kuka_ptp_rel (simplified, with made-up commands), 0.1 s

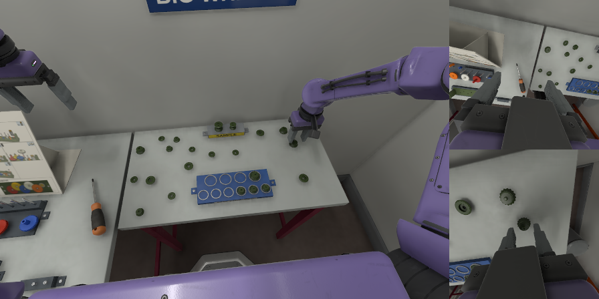R joints 127 27 13 92 -28 -50 30, 533 -318 46, 0 0 -100, 1 -100 0, 40. L joints 151 -4 -27 87 40 -82 -5, 521 386 292, 0 0 -100, 0 -100 0, 94. Torso joints 734. Base. Head -6 57. Camera 120 -7 637, 55 -6 -83, -10 -99 0

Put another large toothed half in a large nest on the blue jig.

R: PTP_REL {A1 -1.56, A2 0.02, A3 0.39, A4 -0.77, A5 -0.72, A6 0.77, A7 0.00}
